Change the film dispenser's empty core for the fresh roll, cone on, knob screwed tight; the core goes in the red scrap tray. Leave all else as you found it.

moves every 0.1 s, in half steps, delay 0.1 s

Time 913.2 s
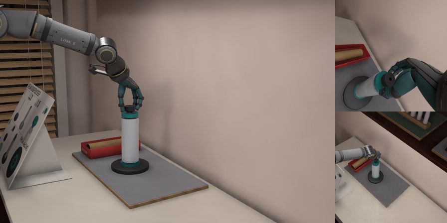C513 R470565550499600498565502576044t513511605i518568605m503567605e385500501

R502496497504406501500t500509500i500492500m500492500
R499498494504442501500t500512500i500488500m500488500
R499498494t500512500i500488500m500488500
Rt500502499i500499499m500502499
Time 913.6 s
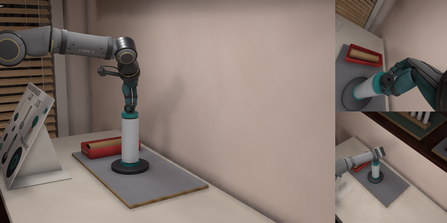C513 R471564550500600500511500599030t513518605i518561606m503559606e397515497

Rt500509497i499494498m500500498
Rt501517495i499489497m500497498
Rt501517495i499487496m500495498
Rt501518495i500484496m500493498
Rm501493498
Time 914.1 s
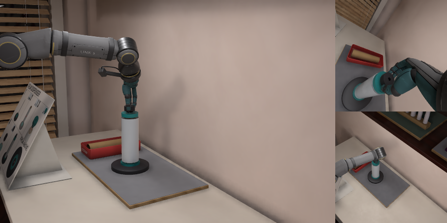C513 R471565550500600500509500600029t513520604i517562605m503560605e398517497

hold
hold
hold
R500496500500532500500
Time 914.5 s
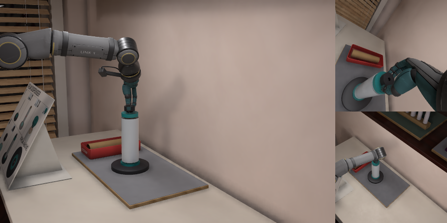C513 R471565550500600500509500600028t513520604i518561605m504560605e398517497

R500496500500568500500
R498496499498600499500
R498498499498620499500t503520495i499486497
R500500497498634499500e408434569
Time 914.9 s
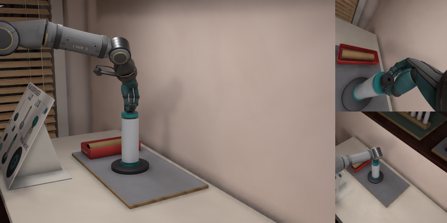C513 R471565550499600500537500593028t511519604i519560605m504559604e392506497

R500500497500642500500
R500500497500644500500
R501498498498644499500
R503496500497644498500
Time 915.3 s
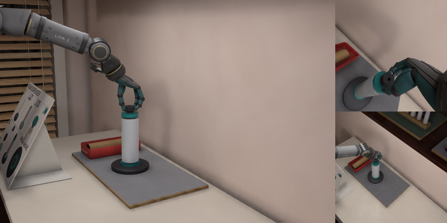C513 R471565550498600500592502540028t512519604i519561606m504559604e378498510

R503496500497646498500
R502496501496630495500t502512497i499491498m500497499
R500498500495592496500t500503499i500499500m500501500
R500498500497534498500t501501500i500502500m500502500
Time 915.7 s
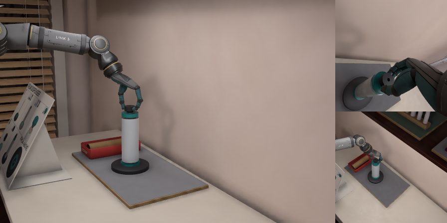C513 R471564550498600502592502461028t512518605i519559605m504558604e374512526

R501498498498460499500t501501500i500503500m500502500
R501498498500404500500t502500500i500504500m500503500
R500502497499370502500t502500500i500504500m500503500
R497502498500358500500t501495500i500506500m500507501
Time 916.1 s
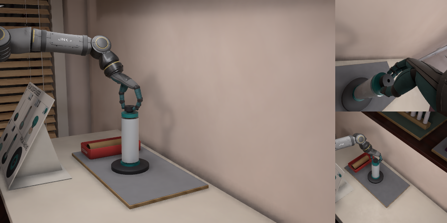C513 R471564550499600501593501464034t512515605i519562606m504561604e374511526

R498502499500354500500i499504500m500505501
R499496502501354498500e563462380
R500492503502354497500t500499500m500501500
R503490502504356498500m500501500
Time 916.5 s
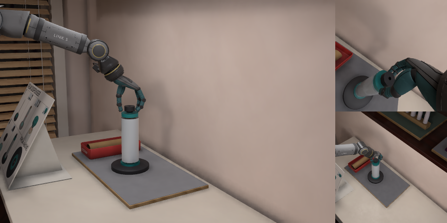C513 R471566550498600499590502543044t513511605i518567606m504567605e378498509

R504492501506364499500
R504494498506376499500t500503500i500498500m500498500
R501496496504406501500t500508500i500492500m500492500
R499498494503442500500t500512500i500488500m500488500
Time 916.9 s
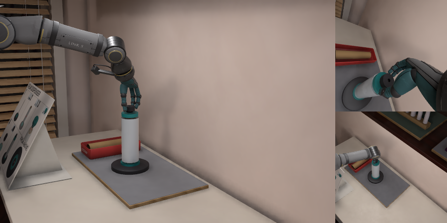C513 R471564551500600499534501594043t513511605i518567606m504567605e392507498

R499500494502472501500t499512500i500488500m500488500
Rt500502499i500498499m500501499
Rt500509497i499494497m500500498
Rt501517494i499489496m500497497
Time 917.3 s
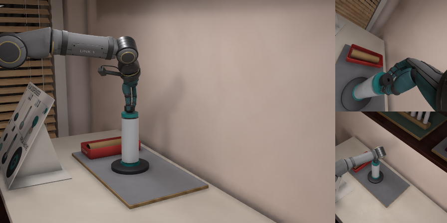C513 R471564550501600500509500600030t513517606i518560607m504559606e398517497

Rt501518495i499487497m500495498
Rt501518495i499485496m500493498
R500498500500512500500
R500498500500544500500
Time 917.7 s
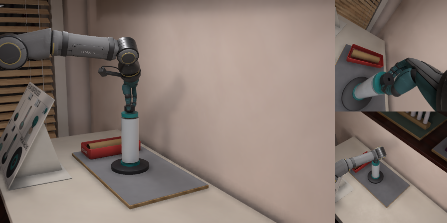C513 R471564550500600500509500600028t513519604i517561605m503560605e398517497

R500498500500576500500
R500498497500602500500
R500500497500614500500
R500500497500618500500
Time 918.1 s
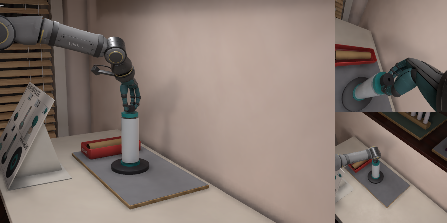C513 R471565550500600500541501591028t513519604i517560605m503559604e391505497

R500500497498620499500
R500500497498622499500e427500603
R501500498498622499500
R501498498498622499500
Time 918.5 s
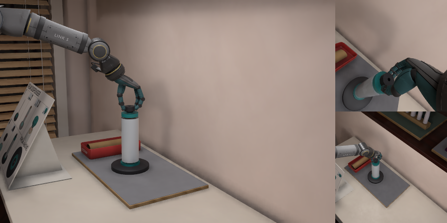C513 R471565550499600500593501537028t513519604i517560605m503559604e379498508

R501498498498622499500
R503498500497622498500
R503498500497616498500t501515497i500489498m500496499
R501498498497588498500t500506499i500497500m500499500
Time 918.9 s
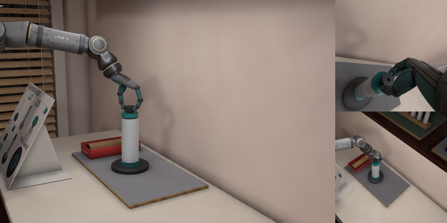C513 R471564550499600501595502469029t513518604i517559605m503558604e373508524

R501500498498546499500t501501500i500501500m500501500
R501498498498484499500t502500500i500503500m500502500
R501500498500432500500t502500500i500503500m500503500
R500500497500396500500t501500500i500503500m500503500
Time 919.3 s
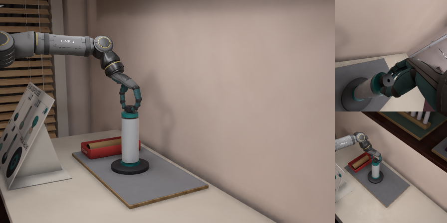C513 R471564550500600500586500449033t512515605i518561605m503560604e377518527

R498502496500382500500t500496499i500506500m500506500
R498502496500378500500i500504500
R498500499500378500500t500496499i500503500m500504500
R499496502501378498500t500499500
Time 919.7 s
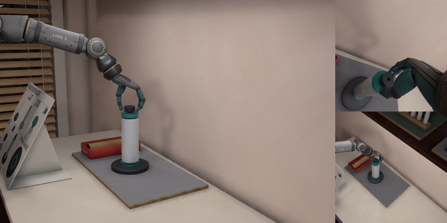C513 R471565550499600500599501512042t513511604i518566605m503566605e373503519

R500494503501378498500e565488401
R502492501503378500500m500501501
R504492501503376500500
R504494501504378501500i500501500
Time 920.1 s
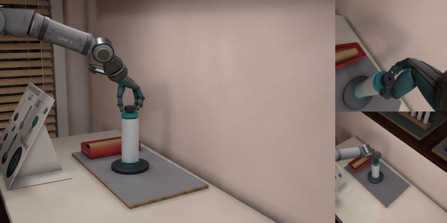C513 R470565550499600498569502573044t513511604i518567605m503567605e383499503

R503494500504384501500t500503500i500498500m500498500
R502496497504412501500t500508500i500492500m500492499
R499498494504446501500t500512500i500488500m500488499
Rt500511500i500488500m500488500
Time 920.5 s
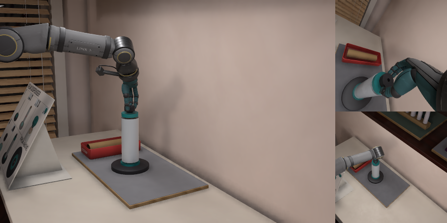C513 R471564550500600499515501599034t513515604i518562605m503563605e396512497

R498500496502490501500t500501500i500498500m500501500
Rt500508498i500494498m501500499
Rt501516496i500489497m501497498
R500500497t501518495i499486496m500494498
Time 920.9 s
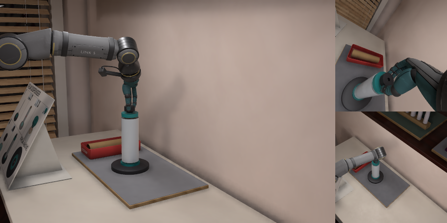C513 R471564550500600500508500600030t513518604i518562606m503561605e398517497

Rt502519495i499484496m500492498
hold
R500498500500516500500
R500498500500548500500
R498498499500580500500
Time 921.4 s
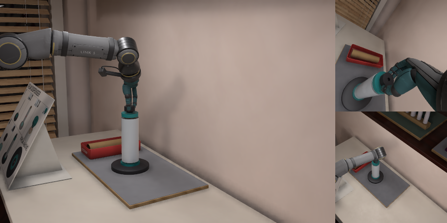C513 R471565550500600500512500599028t512519604i518561605m503559605e398517497

R500500497500602500500t502516496i499487497m501495499
R500500497498614499500t502514497i499488497m501496499
R500502497498620499500t503516496i499487497m500495498
R500502497500622500500t503519495i499486496m500494498e421472588
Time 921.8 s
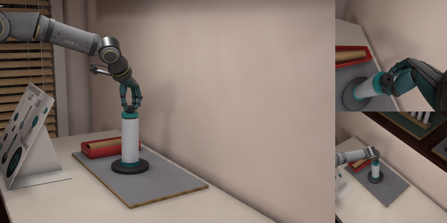C513 R471565550499600499564501577029t512518604i518560605m503559605e388501499

R500502497500622500500t503520495i499485496
R501500498500622500500
R500500500498622499500t502519495
R502498501497622498500
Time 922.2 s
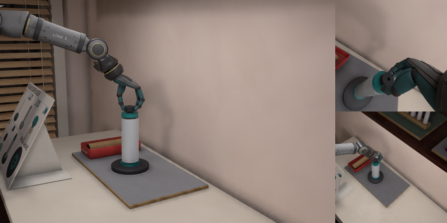C513 R471565550498600501598502519028t514519604i517561605m503558605e376499513

R502498501497622498500
R503498500497616498500t500514497i500489498m500497499
R502500501497584498500t500505499i500498500m500499500
R503500500497542498500t501501500i500502500m500501500
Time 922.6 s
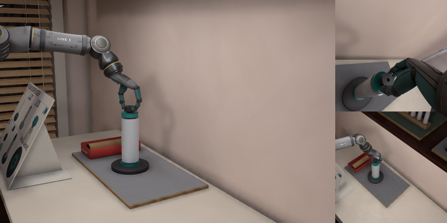C513 R471564550499600501592502460029t513517605i517559605m503558605e374513526

R501500498498478499500t502500500i500503500m500502500
R501500498500428500500t502500500i500503500m500503500
R498500499500394500500t502500500i500503500m500503500
R498502499500382500500t501496500i500506500m500507500
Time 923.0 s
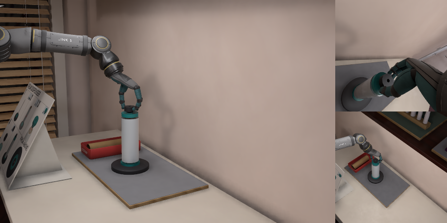C513 R471564550499600501593501464035t513514605i518562605m503560605e375514526

R498502499500378500500t500496499
R499500502500378500500t499497500i500503500
R500496500501378498500t499499500m501502500
R502494501501378498500
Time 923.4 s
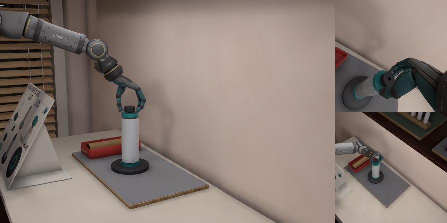C513 R471566550498600499595502531044t513511604i518567605m503567605e375500515

R502492501504378498500
R503492502504378498500
R504494501504378501500
R503494500504386501500t500503500i500497500m500498500
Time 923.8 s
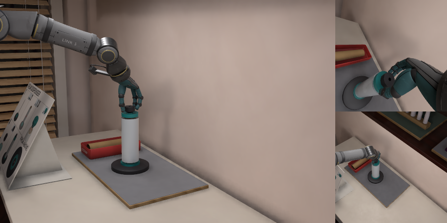C513 R471565550500600498554501584044t513511605i518567605m504567605e386500500

R504498495504414501500t500509500i500491500m500492500
R500498493504448501500t500512500i500488500m500489500
R499500494502478501500t500512500i500489500m500489500
Rt500502499i500497499m500501500
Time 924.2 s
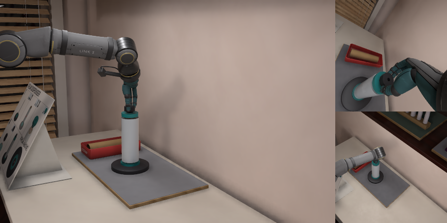C513 R471565550500600500512500599032t513517605i518561606m504561605e398515496

Rt500509497i500491497m500500498
Rt501517495i499487496m500497498
Rt501518495i499485496m500495498
Rt501519495i499484496m500493499
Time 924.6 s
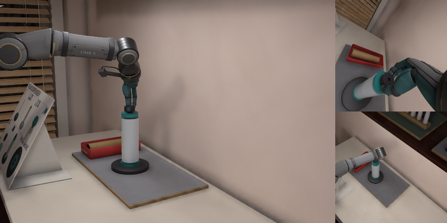C513 R471565550500600500509500600029t513519604i518561605m503560604e398517497

R501498498500518500500
R500498500500552500500t500512497i500487497m500496499e459426505
R501498498500586500500t500513497
R500498497500608500500i499488497
R500500497500616500500t502515496
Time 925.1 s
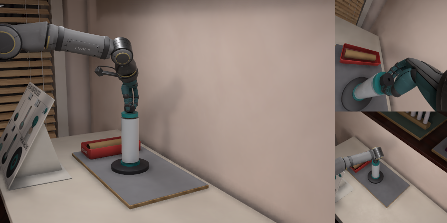C513 R471565550500600500524500597029t512518604i518560605m503559605e393508497

R500500497498620499500t503515497
R501500496498620499500t503517496i499487497m501496499
R501500496498620499500t503519495i499485496
R502500497500620500500t503519495i499484496m501495499
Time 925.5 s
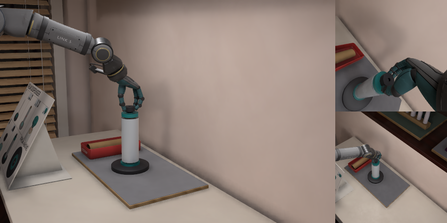C513 R471565550499600500583501555029t512518604i518560605m503559604e381498505

R501498498498622499500m500495499
R501498498497622498500
R503498500497622498500
R503498500497610498500t501513497i499491498m500498499
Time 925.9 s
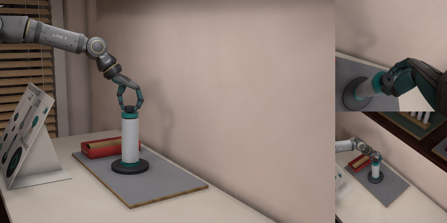C513 R471565550499600501599502489028t513518604i518560605m503558605e373505522

R501500498498578499500t500503500i500499500m501500500
R501500498498528499500t501500500i500502500m500501500
R501500498500466500500t502500500i500503500m500502500
R500500500499418502500t502500500i500503500m500503500
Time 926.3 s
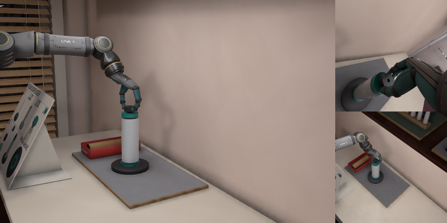C513 R471565550500600500583500443032t511515605i518560605m504558605e378518526

R498500499499390502500t501500500i500503500m500504500
R497502498500382500500t500496499i500506500m500507500
R498502499500378500500t500496500
R498500499501378498500t500498500e541444401
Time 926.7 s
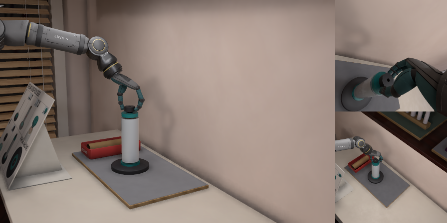C513 R471565550499600500600501492038t513513604i518564605m504563605e373505521

R500496500501378498500
R502494501503378500500m500501501
R502492501503378500500
R502492501504378501500t499500500
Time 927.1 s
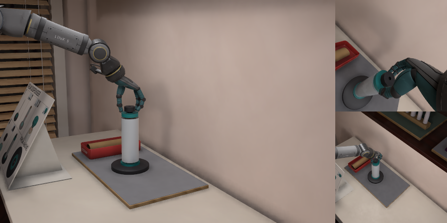C513 R471566550499600498582501557044t513511604i518567605m504567605e381498506

R502494501504378501500
R503496500504390501500t500504500i499496500m500496500
R504498495504422501500t500510500i499490500m500490500
R502498494504456501500t500512500i500488500m500487500
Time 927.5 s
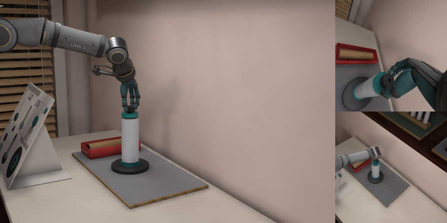C513 R471565551500600498535502594044t513511604i518567605m504567606e394509497

R498498496502482501500t500511500i500489500m500492500
Rt500500499i500497499m500499499
Rt500508498i500492498m500497498
Rt501516495i500487496m500494497
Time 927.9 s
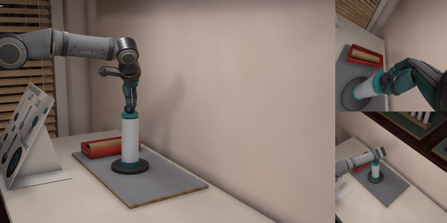C513 R471565550500600500509500600029t513518605i518561607m503559607e398517497

Rt502521494i499484495m500492497
hold
R501498498500524500500t502519495
R501498498500558500500
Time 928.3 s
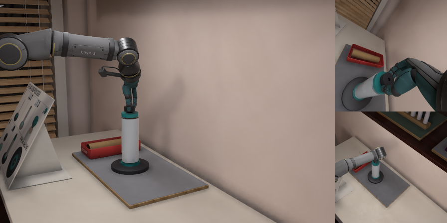C513 R471565550500600500509500600028t512519604i517561605m503558605e398517497

R500498497500590500500i500485496
R500498497500610500500
R500498497500618500500
R500500497500624500500
